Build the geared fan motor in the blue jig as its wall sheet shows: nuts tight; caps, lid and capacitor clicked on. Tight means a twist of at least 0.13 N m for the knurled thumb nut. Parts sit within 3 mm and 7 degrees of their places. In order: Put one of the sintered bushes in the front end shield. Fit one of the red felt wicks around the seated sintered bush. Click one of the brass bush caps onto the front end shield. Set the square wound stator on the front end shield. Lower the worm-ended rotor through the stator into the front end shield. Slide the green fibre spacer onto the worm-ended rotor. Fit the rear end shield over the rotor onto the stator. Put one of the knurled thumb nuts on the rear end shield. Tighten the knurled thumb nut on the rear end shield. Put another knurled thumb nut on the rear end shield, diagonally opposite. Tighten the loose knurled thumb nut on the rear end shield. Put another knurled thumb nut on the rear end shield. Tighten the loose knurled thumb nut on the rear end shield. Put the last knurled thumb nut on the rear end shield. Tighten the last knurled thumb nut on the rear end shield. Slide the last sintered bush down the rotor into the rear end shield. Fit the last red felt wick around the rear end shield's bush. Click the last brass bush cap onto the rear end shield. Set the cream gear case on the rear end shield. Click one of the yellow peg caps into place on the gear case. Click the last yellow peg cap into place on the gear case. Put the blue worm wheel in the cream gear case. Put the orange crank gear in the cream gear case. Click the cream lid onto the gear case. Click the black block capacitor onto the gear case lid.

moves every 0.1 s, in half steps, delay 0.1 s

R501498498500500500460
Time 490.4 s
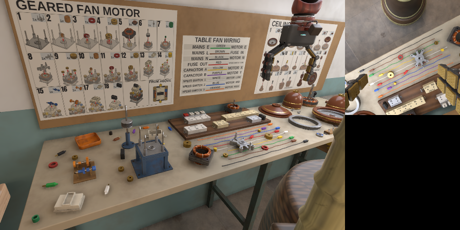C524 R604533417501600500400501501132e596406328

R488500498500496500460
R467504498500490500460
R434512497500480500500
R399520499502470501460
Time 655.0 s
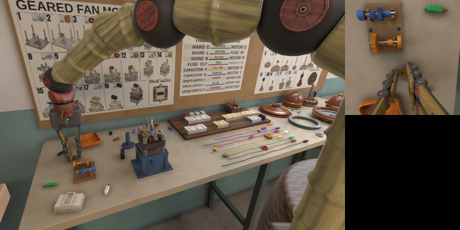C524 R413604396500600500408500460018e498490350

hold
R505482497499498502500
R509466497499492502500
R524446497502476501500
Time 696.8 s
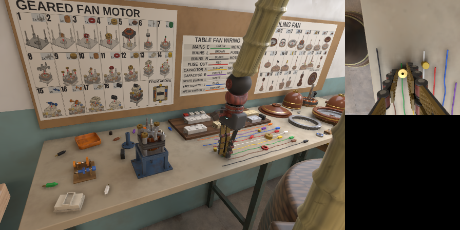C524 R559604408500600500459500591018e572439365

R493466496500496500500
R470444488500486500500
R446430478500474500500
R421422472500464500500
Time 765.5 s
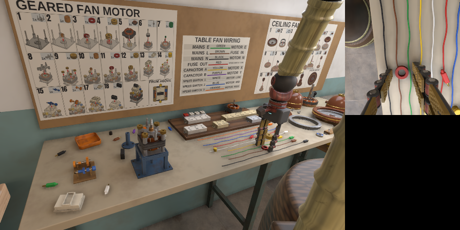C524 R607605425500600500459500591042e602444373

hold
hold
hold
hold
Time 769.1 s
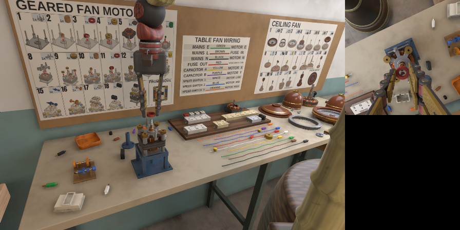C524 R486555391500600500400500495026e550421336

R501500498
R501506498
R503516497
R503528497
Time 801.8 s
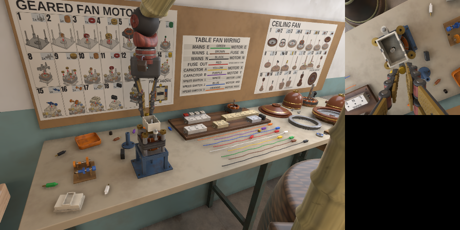C524 R481561403501600500400501496014e544429344

R503510499
R503510499
R501508498
R501508498
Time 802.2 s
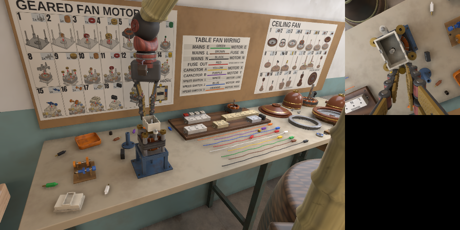C524 R481563403501600500400501496014e543430345

hold
hold
R503500499
R503492499
hold
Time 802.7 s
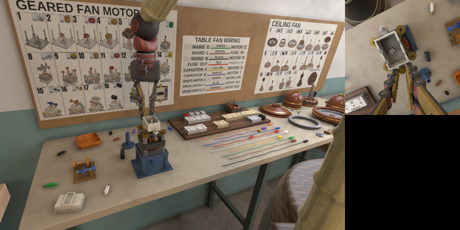C524 R481563403501600500400501496014e542430346

R501490496
hold
hold
R503494499
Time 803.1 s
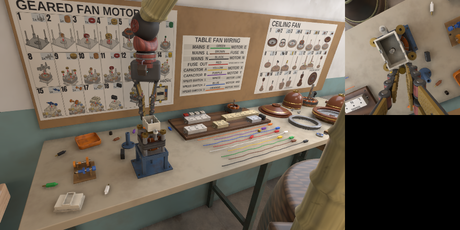C524 R481563403501600500400501496014e543430345

R503496499499500502510
R503496499499500502506
hold
hold
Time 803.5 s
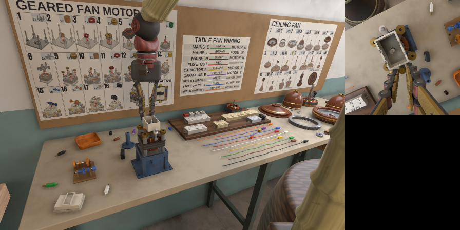C524 R481563403500600500400500496014e543430345

hold
R503498497
hold
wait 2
R503484499
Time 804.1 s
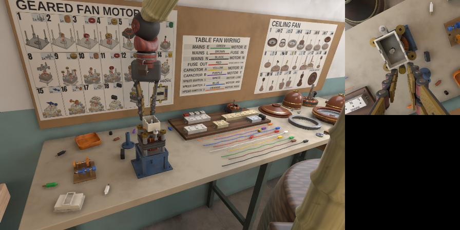C524 R481563403500600500400500496020e543430345

R503468499
R503444499
R507432498500500500510
R525436506
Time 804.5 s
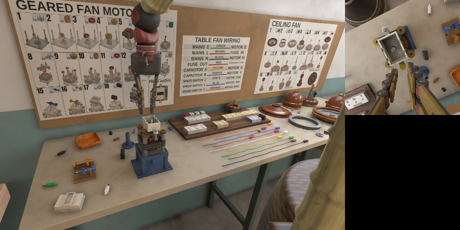C524 R481556403500600500400500496020e545427344

R549456518
R578488532
R598514542
R612534545
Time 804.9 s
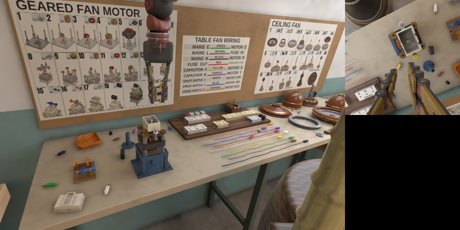C524 R493550408500600500400500496026e552422342

R614538545
R616540544501498498500
R614538545
R615538546
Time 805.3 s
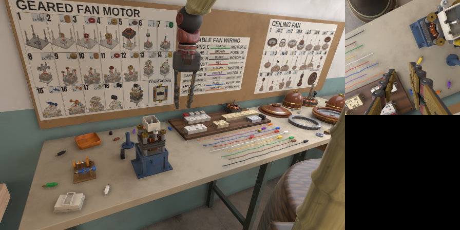C524 R517558418500600499400500495030e561423348

R615540548503500499500
R615540546503498499500
R614540545
R614540545
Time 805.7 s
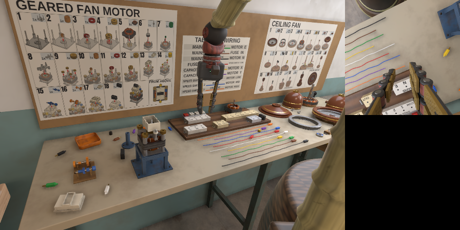C524 R540567428499600499400499495030e569426355

R614540545
R615540548
R615538548
R615540546503498499500
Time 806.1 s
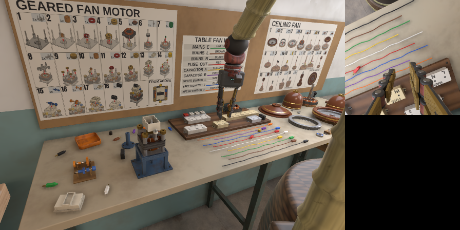C524 R564576438499600499400499495030e578431364

R615540548
R613540547
R613540547
R615540548
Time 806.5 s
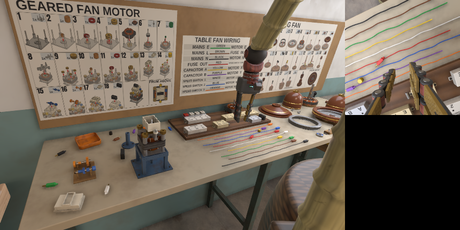C524 R587585448499600499400499494030e589438374

R613540547
R607540545503498499500
R596540542
R569534529
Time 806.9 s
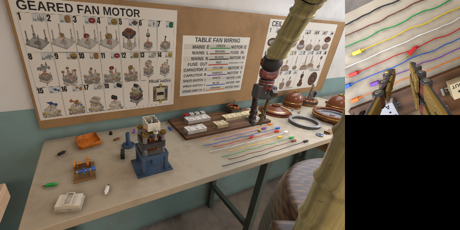C524 R610594458499600499400499493030e602448383

R539526515
R515510507
R504500501
hold
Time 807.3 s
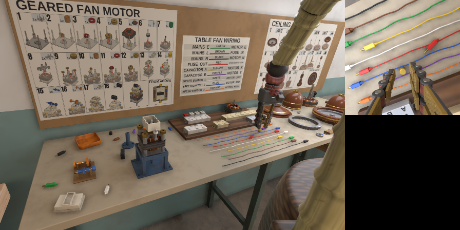C524 R618599461499600500400499493030e607455387

R499498497501500498500
hold
hold
hold
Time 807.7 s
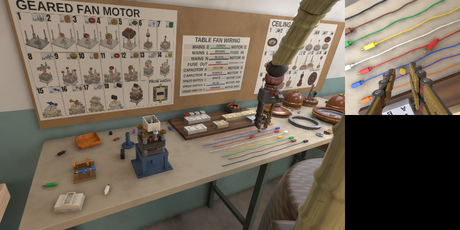C524 R618599461500600500400500493030e607455387

hold
hold
R498496499
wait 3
R499510496
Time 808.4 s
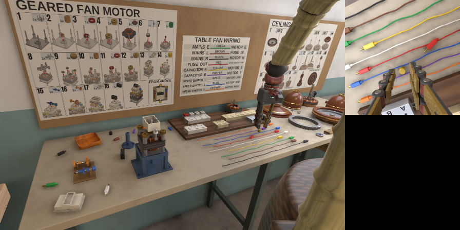C524 R618599462500600500400500493030e607455387

R499522496
R499528496
R501522498
R499512496
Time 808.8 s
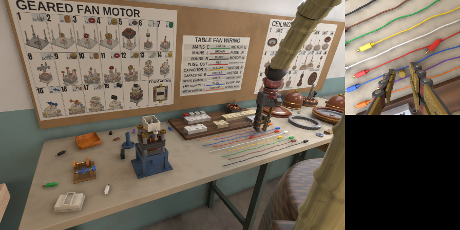C524 R617603461500600500400500493030e607457388

hold
hold
R501498498500500500470
hold
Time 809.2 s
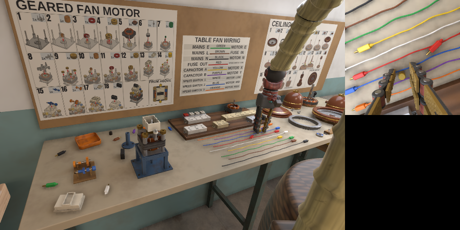C524 R617605461500600500400500493030e607458388

hold
hold
hold
hold
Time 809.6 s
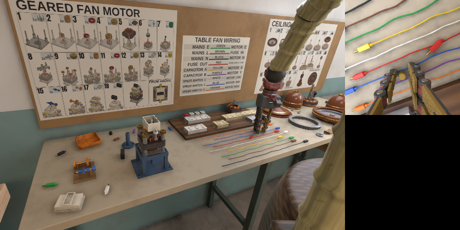C524 R617605461500600500400500493022e607459389

hold
hold
R501496498
hold
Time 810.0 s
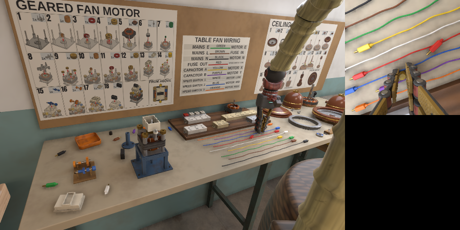C524 R617605461500600500400500493014e607459389

hold
hold
R497484495
R492470491500498500500
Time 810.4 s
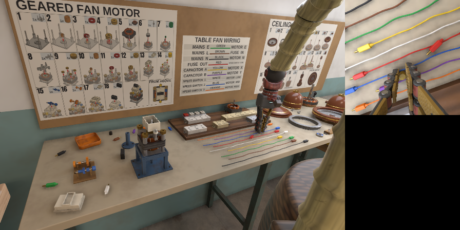C524 R617605461500600500400500493013e607459389

R471452480500494500500
R449442464500492500500
R422442447500488500500
R407446438498484499500
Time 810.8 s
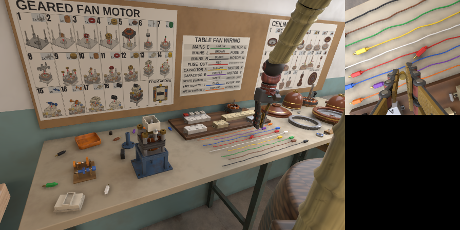C524 R610595456500600501401500489013e603451384

R398452433497482501500
R398456431497482501500
R400458432497484501500
R400458432497484501500
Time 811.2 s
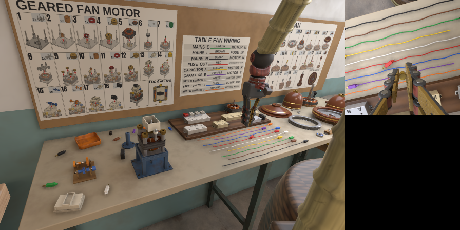C524 R589586442501600501403501476013e592438373

R398456431499482502500
R398456431499482502500
R398456431497482501500
R400456432497482501500
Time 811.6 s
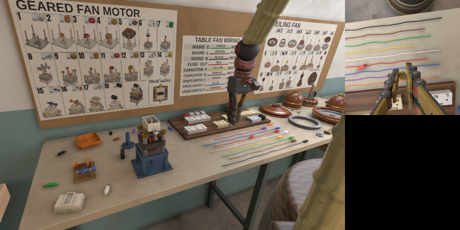C524 R567577428501600501407501464013e582429361

R400456432497484503500
R398456431497484503500
R398456433497482501500
R398456433499482502500
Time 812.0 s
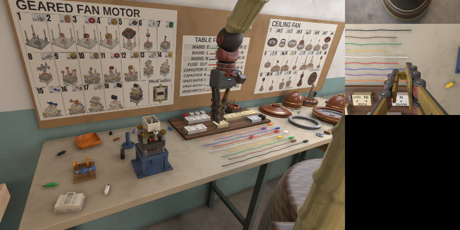C524 R546569414501600501412501453013e574422349

R398456431499482502500
R398456431497482501500
R400456434497482501500
R398458433497484503500
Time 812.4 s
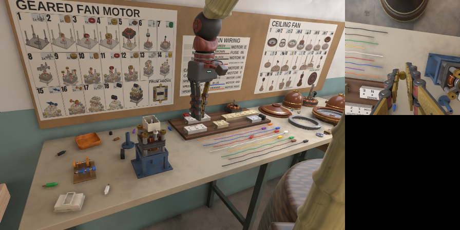C524 R524560400502600501419502442013e567418338

R396460432497484503500
R398466431497482501500
R403482435497482501500
R414498442499486502500
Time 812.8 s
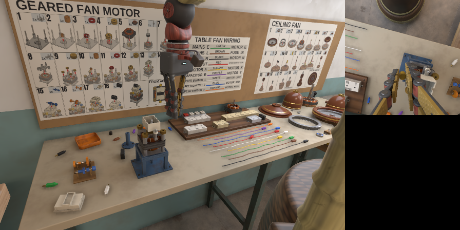C524 R503553387502600501426502432013e561416331

R439510461499490504500
R467512479
R489508490
hold
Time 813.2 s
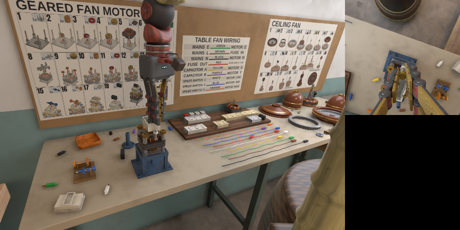C524 R491556380500600500430500428013e555418329

R501496498500498500500
R501496498
hold
hold
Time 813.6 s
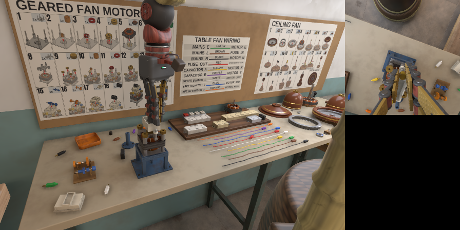C524 R491556379500600500431500427013e554418329

hold
R504496499
hold
hold
R503496497
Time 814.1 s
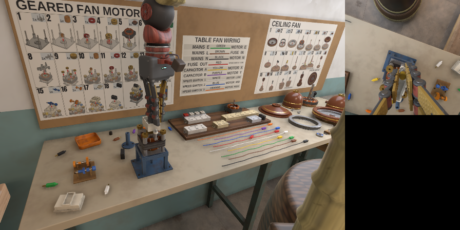C524 R491556380500600500431500428013e554418329

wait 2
R503506499
R503514499
R503522497
R501520498
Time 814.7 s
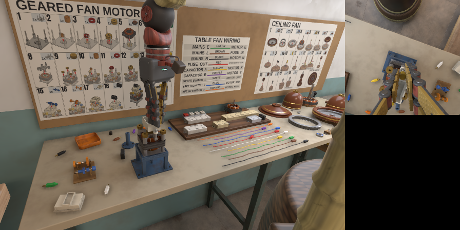C524 R492558379501600500431500428013e553419330

R501518496
R503512497
R503510497
R503512499
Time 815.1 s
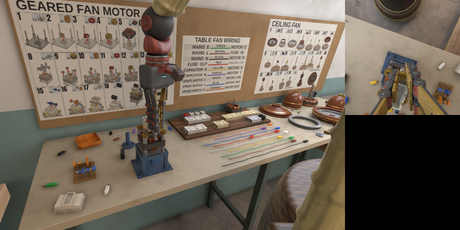C524 R491562379500600500431500428013e552420331

R503510497
R503508497
hold
hold
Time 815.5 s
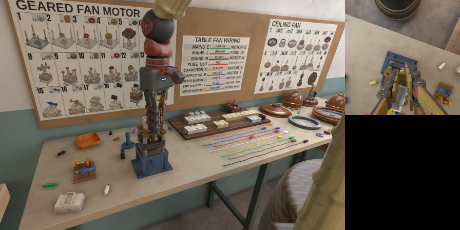C524 R491563380500600500431500428013e551421332

R503500497
R503492497
hold
hold
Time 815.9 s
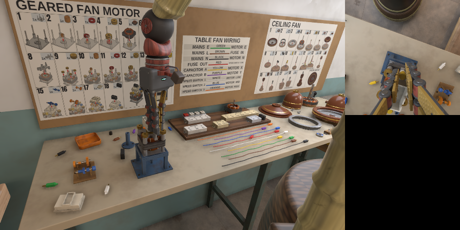C524 R491563380500600500431500428013e551421332

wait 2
R503494497
R503496497500500500510
R503496497500500500507
hold
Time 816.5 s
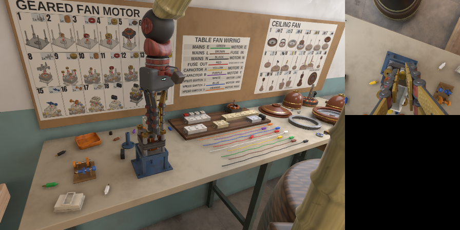C524 R491563380500600500431500428013e551421332

hold
hold
hold
hold
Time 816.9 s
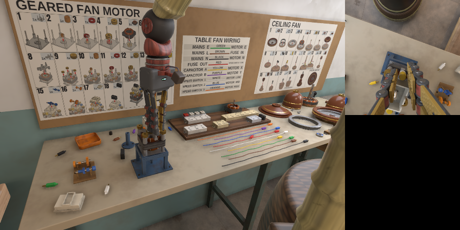C524 R492563379500600500431500428020e551421332

hold
R503484499
R503468499
R501444498
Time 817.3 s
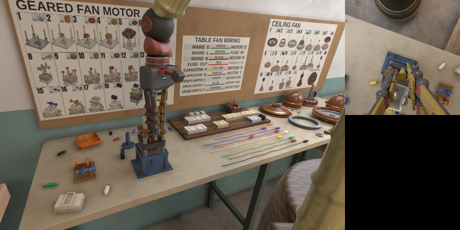C524 R492562379500600500431500428020e552420332

R497430497500502500540
R474434496500506500540
R447454495500510500540
R413488495500516500540
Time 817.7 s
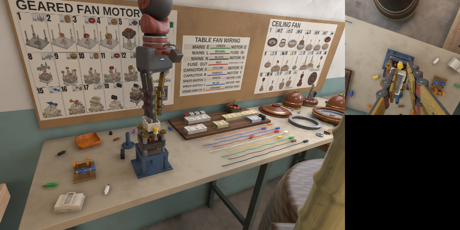C524 R488549379500600500429500430020e555416328

R391518494500520500540
R383546491498522499540
R387560493499522502540
R402576491501518503540
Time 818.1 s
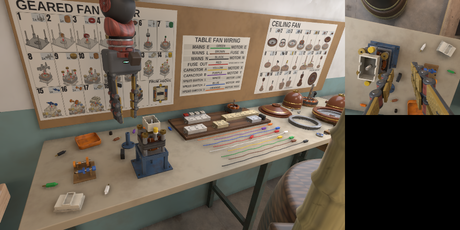C524 R465555378501600500420501440041e541423331

R412588492501516503500
R416598492501516503500
R416600494501516504500
R422598495501516504500
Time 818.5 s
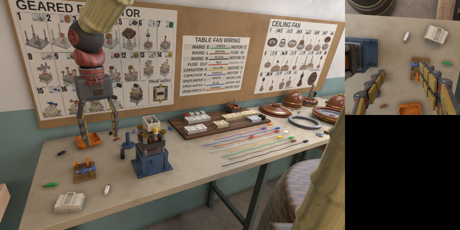C524 R446574377502600500413501451076e523440336

R430592494501514504500
R453572495501510503500
R474546496
R490518497501502504500
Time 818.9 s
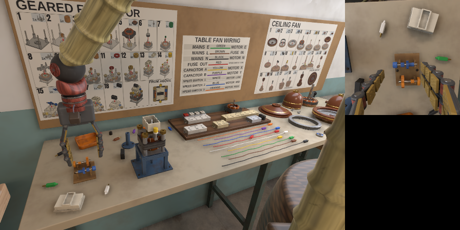C524 R433592377502600500409502458076e510457339

hold
hold
R503506499
R501518498
